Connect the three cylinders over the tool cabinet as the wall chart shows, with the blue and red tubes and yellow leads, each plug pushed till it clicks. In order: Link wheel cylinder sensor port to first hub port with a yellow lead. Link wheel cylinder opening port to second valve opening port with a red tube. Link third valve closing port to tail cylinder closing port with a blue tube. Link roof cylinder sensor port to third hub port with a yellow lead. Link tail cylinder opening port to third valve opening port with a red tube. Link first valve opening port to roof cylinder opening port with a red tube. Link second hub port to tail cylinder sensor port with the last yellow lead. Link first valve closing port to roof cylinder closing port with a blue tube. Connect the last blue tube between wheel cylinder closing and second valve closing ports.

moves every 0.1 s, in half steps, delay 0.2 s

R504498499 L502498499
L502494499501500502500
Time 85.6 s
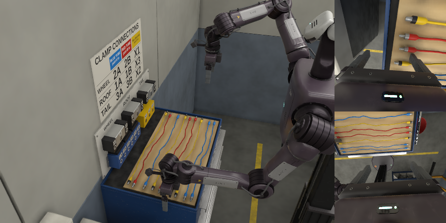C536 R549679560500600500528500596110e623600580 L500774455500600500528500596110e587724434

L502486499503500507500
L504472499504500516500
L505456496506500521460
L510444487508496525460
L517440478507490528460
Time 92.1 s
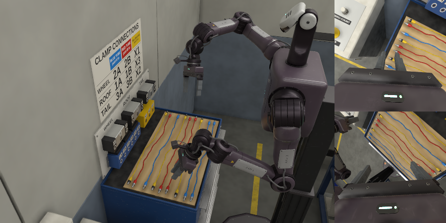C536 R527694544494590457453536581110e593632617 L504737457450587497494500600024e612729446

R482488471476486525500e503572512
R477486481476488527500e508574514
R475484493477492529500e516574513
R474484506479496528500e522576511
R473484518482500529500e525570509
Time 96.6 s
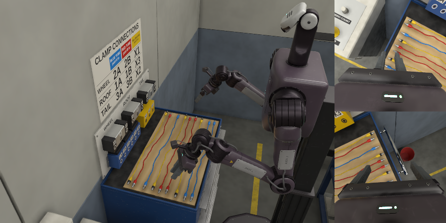C536 R548738607461587531562500578110e644729560 L503738458450587495491500600024e610729444

R447528506501536502460 L452528526500464500500
R444528505501536502460 L448530527500462500500
R446528505503536501500 L450528527503462501500
R448528506503538503460 L452528526503464501500
R449528508501538504460 L453528528500464500500
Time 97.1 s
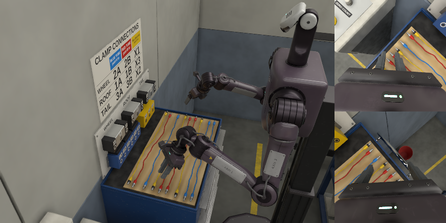C536 R534745609471586543583500556087e638724587 L490745464454587480461501592024e589724426

R447526506501536502460 L450526526500462500500
R446526505501536502460 L450526526501464502500
R446528505503538501462 L451528528501464502500
R446528505503538501500 L451528528502464499500
R446526505503536501500 L451528528502464499500
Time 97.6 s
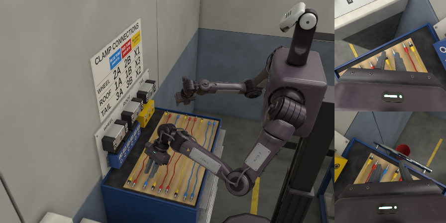C536 R518754611488584553597500523040e617717597 L476753472464586465431500573024e567718432

R446526505503536501500 L451526528501462502500
R446526505503536501500 L451526528501464502500
R452524504503532501500 L456524524500468500500
R458520504501528502500 L463520521500472500500
R467516503501524502500 L471516518501478502500
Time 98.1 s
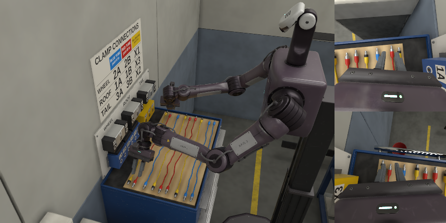C536 R503762613508582556599499487024e592708589 L461762479478587455410500544024e550709451

R478512500501516502500 L482512514503484501500
R492506497500508500500 L494506507503490501500
R503500497500504500500
hold
hold
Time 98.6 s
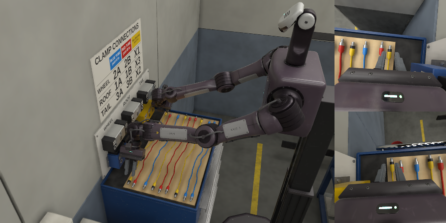C536 R495766614517582555595500470024e574695577 L454766483486587452404500528024e542695470

hold
hold
hold
L507492497
hold
hold
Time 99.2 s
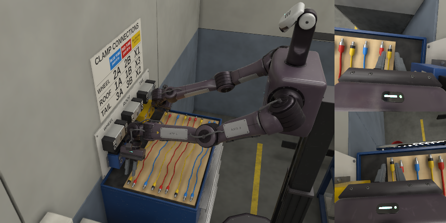C536 R495766614517582555595500470024e573694576 L454766483486587452404500528024e542694471

hold
hold
R504500477500490500500 L509510511498512501500
R500504461500484500500 L512524525498524501500
R503504471499488498500 L512528519500518500500
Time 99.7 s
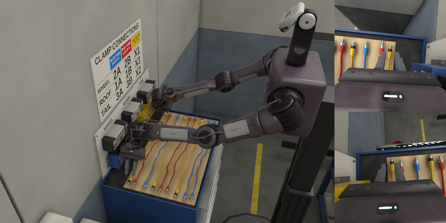C536 R495766613516582555596500471024e573694576 L454765484485587452404500529024e542695470

L508524503
R507502497 L506516498
R506510500 L507508497
R504516500 L512502493
R506518500 L520498490
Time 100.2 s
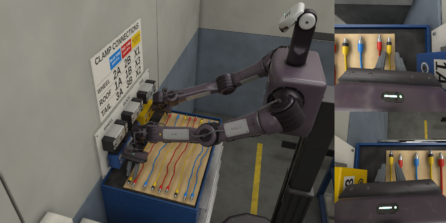C536 R494768608513582556598499478024e575698576 L455773487480586454408500539024e543695473

R507514497 L510496487
R511508500 L497496488
R517502521 L492496480
R522498539 L494496474
R518500529 L498500479
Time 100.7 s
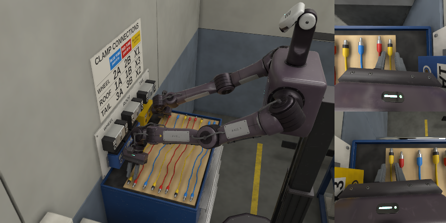C536 R494773609513582556598499478024e572695572 L455773485480587454408500539024e543697472

R510500509 L504502488
R507500497
hold
hold
R507500497500500500476 L509502494500502500476
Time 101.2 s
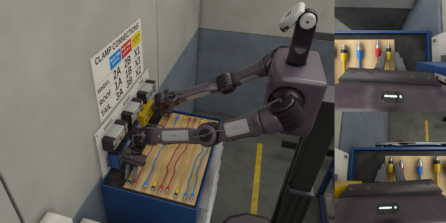C536 R496773614513582556598500478024e574697575 L453773483480587454408500539023e542694472

hold
hold
hold
hold
hold
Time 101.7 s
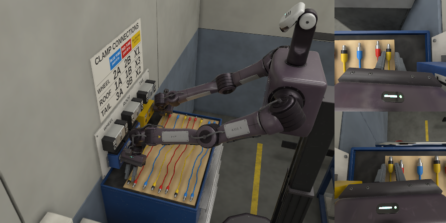C536 R496773614513582556598500478023e574697576 L453773483480587454408500540020e542695471

hold
hold
hold
hold
hold
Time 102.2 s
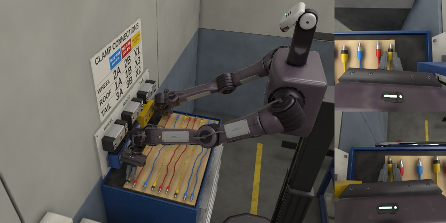C536 R496773614513582556598500478012e574697575 L453773483480587454408500540012e542695471

hold
R503492497500496500500 L506496498500504500500
R502484495500490500500 L506486500500510500500
R507472486500482500500 L512470504500518500500
R514464477500476500500 L523456504500522500500
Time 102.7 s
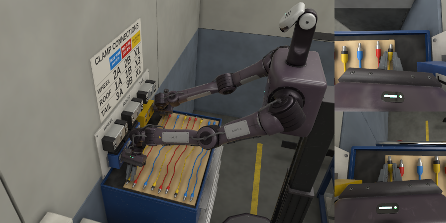C536 R495773614511582556598500480012e575698576 L453773483479587454409500542012e543696470

R524464464501472502500 L538448502500526500500
R533470454502470499500 L548444502500530500500
R538474444502466499500 L559442502500534500500
R541474436500464500500 L565438500500536500500
R545474435500464500500 L566436499499536498500
